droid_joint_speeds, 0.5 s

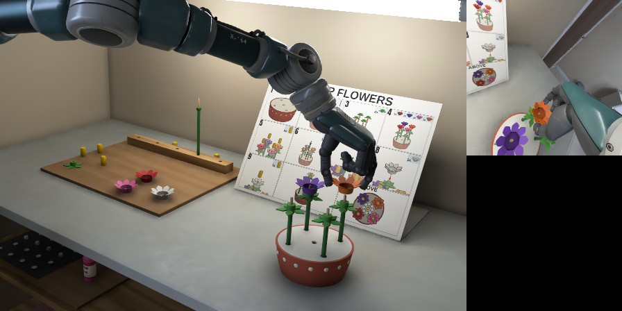R joints 49 106 -79 63 80 -44 57, 227 -841 175, -1 -1 -100, 10 -99 1, 28, tips 15 16 124, 15 76 125, 6 44 72, -10 40 65, -21 39 58. Torso joints 752. Base. Camera -699 -898 543, 90 26 -34, 29 -96 3

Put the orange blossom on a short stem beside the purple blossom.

[-0.02, -0.03, -0.07, -0.01, 0.00, 0.06, 0.07, 0.73, 0.000, 0.000, 0.000, 0.000, 0.000, 0.000, 0.000, 0.000, 0.000, 0.000, 0.000, 0.000, 0.000, 0.000, 0.000, 0.000, 0.000, 0.000, 0.000]
